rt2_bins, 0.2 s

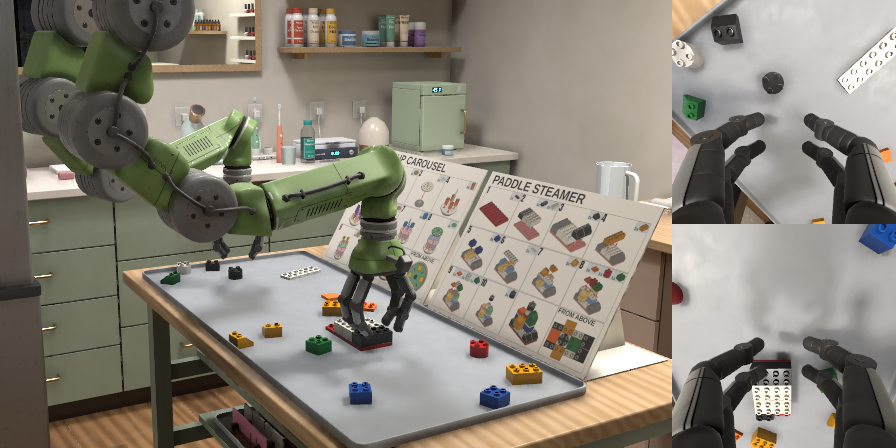R 455 -202 882, 0 0 -100, -100 -1 0, 42, tips 18 -29 147, 18 29 146, -18 29 146, -18 -29 146. L 419 298 901, 0 0 -100, 86 -51 0, 43, tips 18 29 147, 18 -30 146, -18 -30 147, -18 30 147. Base. Camera -265 -1348 1348, 48 85 -21, 87 -49 0

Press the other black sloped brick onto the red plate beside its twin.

0 128 128 128 128 128 128 170 128 128 128 128 128 128 128 128 128 128 128 128 128 128 128 128 128 128 167 128 128 128 128 128 128 128 128 128 128 128 128 121 97 128
